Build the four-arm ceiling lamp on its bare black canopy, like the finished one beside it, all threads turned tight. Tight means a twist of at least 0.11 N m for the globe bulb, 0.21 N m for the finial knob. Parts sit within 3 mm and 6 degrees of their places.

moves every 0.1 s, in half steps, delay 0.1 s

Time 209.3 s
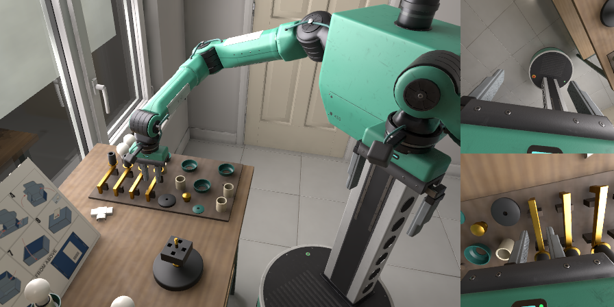C537 R442695465501600500402501518030e484621547 L565602352500600500444500583110e638572300

R503522500
R503522503
R503516503
R501506502
R502500499
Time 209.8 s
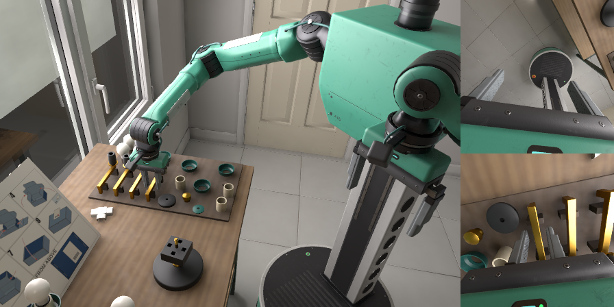C537 R442701464501600500402501518030e484623546 L565602352500600500444500583110e638572300

R502498499500500500470
hold
hold
hold
R503494500
R503474497501496502500
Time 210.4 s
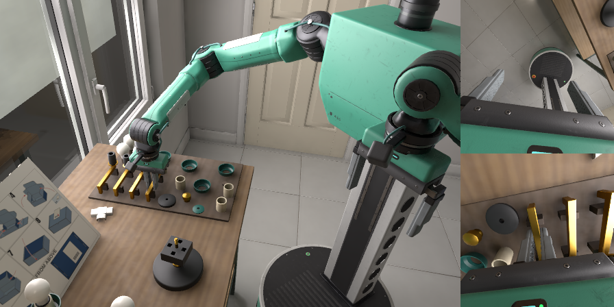C537 R442701464501600500402501518011e484624545 L565602352500600500444500583110e638572300

R504450489501490502500
R511436466500466500500
R520434442499442498500
R525440426500426500500
R525450417500420500500
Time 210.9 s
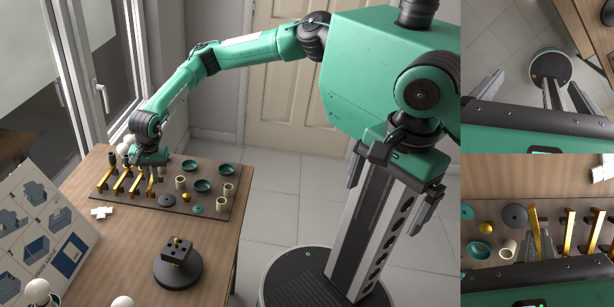C537 R444689457500600500400500494011e481621543 L565602352500600500444500583110e638572300

R527456416500418500500
R527460419500418500500
R525464420500418500500
R525468420500420500500
R527470419500420500500
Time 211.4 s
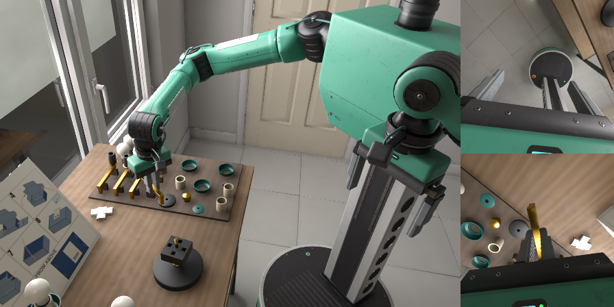C537 R450678436500600500431500428011e475619527 L565602352500600500444500583110e638572300

R527472419498418501500
R525474420497418500500
R525476420499418498500
R527478419500418500500
R527482419498418501500
